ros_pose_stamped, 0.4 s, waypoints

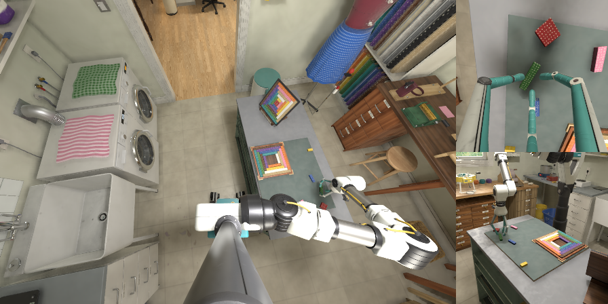R 159 -683 51, 1 0 -100, 22 97 0, 39, tips 0 -26 200, 22 13 199, -22 13 200. Base. Camera 28 -15 1164, 36 0 -93, -1 -100 -1
pose: {position: {x: 0.1592, y: -0.6832, z: 0.0505}, orientation: {x: 0.112, y: 0.994, z: 0.000, w: 0.003}}
gripper: {position: 0.0387}
thumb: {thumb_x: 0.0000, thumb_y: -0.0256, thumb_z: 0.1996}
index: {index_x: 0.0223, index_y: 0.0127, index_z: 0.1993}
middle: {middle_x: -0.0223, middle_y: 0.0131, middle_z: 0.1996}
base: {forward: 0.0000, left: 0.0000, turn_left: 0.000}

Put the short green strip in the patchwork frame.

pose: {position: {x: 0.1608, y: -0.6855, z: 0.0296}, orientation: {x: 0.112, y: 0.994, z: -0.001, w: 0.002}}
gripper: {position: 0.0393}
index: {index_x: 0.0228, index_y: 0.0134, index_z: 0.1999}
middle: {middle_x: -0.0226, middle_y: 0.0130, middle_z: 0.1999}
base: {forward: 0.0001, left: -0.0001, turn_left: 0.000}
